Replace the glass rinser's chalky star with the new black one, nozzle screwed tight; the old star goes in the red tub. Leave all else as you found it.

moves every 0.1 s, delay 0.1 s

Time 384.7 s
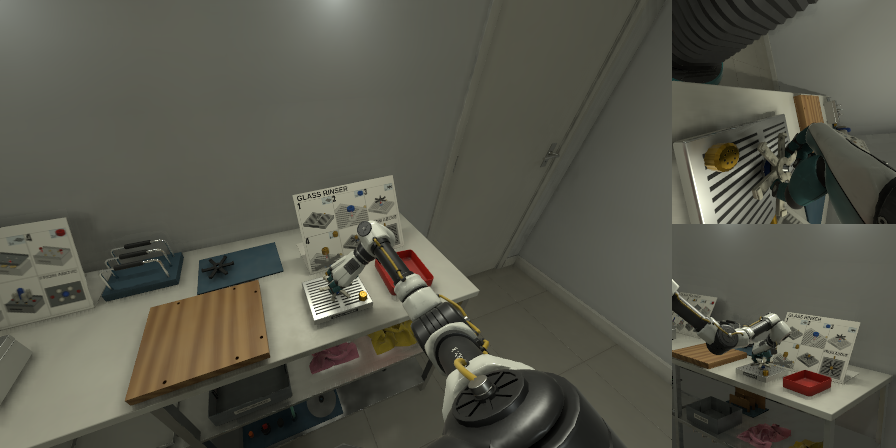C536 R499662384463587531436500423017t515525624i515569624m507544570r490540562l479540556e552615314 E464536

R514470503500508500500i504474492m500500497r500500497l500500498
R522479507500514500500
R528490509500519500500t503528491i505473491m500500497r500501497l500501498
R531495510499521500500t502526492i504474492m500500497l500501498
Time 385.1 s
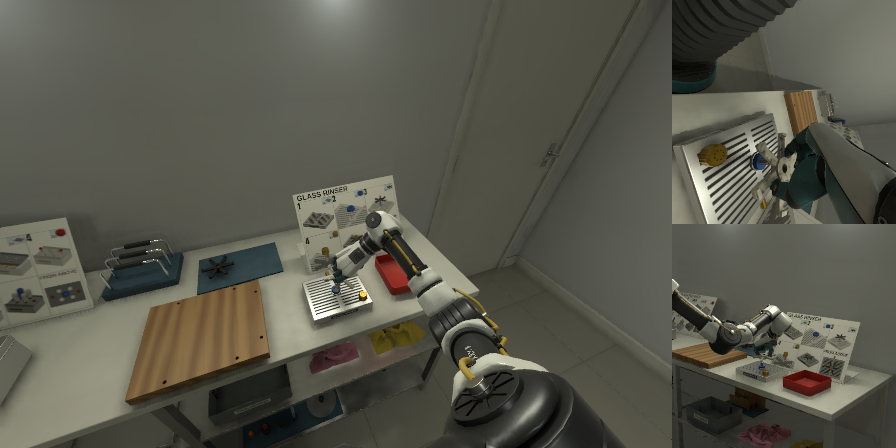C536 R504653386466588535429501430017t515524624i515568625m507544567r490540559l479540553e560612314 E464536

R533496511499522500500t502524493i504476493
R533496511500521500500t502523494i503477493m500501498r499501499l500501499
R533497512500522500500t502521495i504479494l500501499
R533496512500521500500t501519496i502482495r499501499
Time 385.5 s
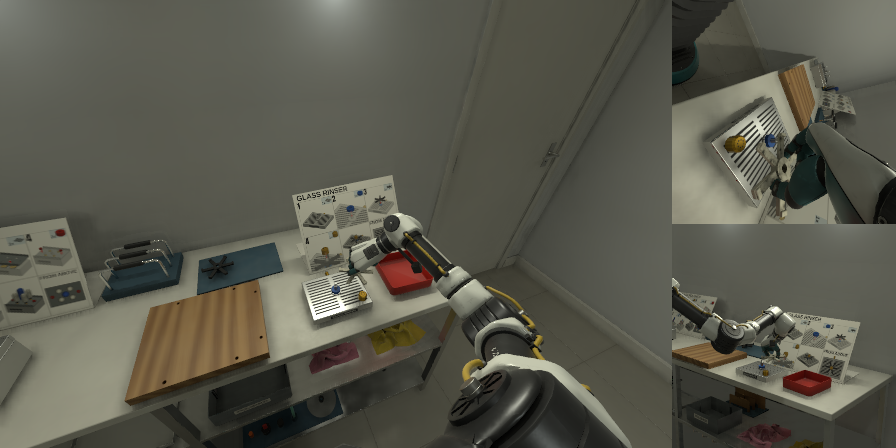C536 R518652392479588543410500456017t515524624i515568625m507544563r490541557l478541551e576604309 E464536

R533496512500522500500t501517496i502483495r500501499
R533496512500521500500t501515496i501485496r500502499
R532497511500521500500t501514497i502487497
R533497512500521500500t501513497
